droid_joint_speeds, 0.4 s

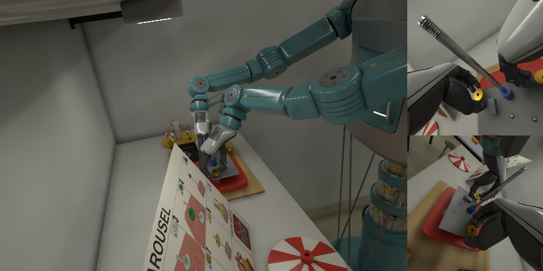R joints 65 15 -47 41 80 -72 -70, 598 -135 882, 0 0 -100, 19 98 0, 30, tips 15 24 124, 24 69 125, 6 70 125. L joints 73 -8 -87 51 31 -83 96, 584 -13 883, 0 0 -100, -86 -52 0, 31, tips 15 -24 124, 24 -70 125, 6 -70 125. Torso joints 346. Base. Camera 624 678 1338, -3 -90 -44, -99 9 -13

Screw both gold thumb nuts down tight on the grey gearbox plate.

[0.01, -0.01, 0.00, -0.02, 0.00, -0.01, -0.01, 0.78, 0.000, 0.017, 0.000, 0.000, -0.014, 0.000, 0.000, -0.016, 0.000, 0.00, 0.01, 0.00, 0.01, 0.00, 0.00, 0.00, 0.78, 0.001, -0.020, 0.000, 0.000, 0.013, 0.000, 0.000, 0.015, 0.000, 0.000, 0.000, 0.000, 0.000]
